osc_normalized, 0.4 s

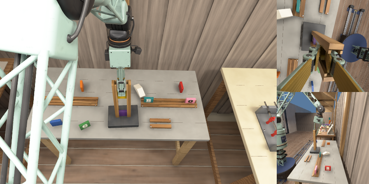R 760 -160 267, -26 0 -97, -97 -4 26, 16. Base. Camera 232 -202 1017, 57 -4 -82, -2 -100 4

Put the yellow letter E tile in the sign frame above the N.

[0.027, -0.006, -0.413, -0.005, 0.288, 0.008, 0.88, 0.000, 0.000, 0.000]
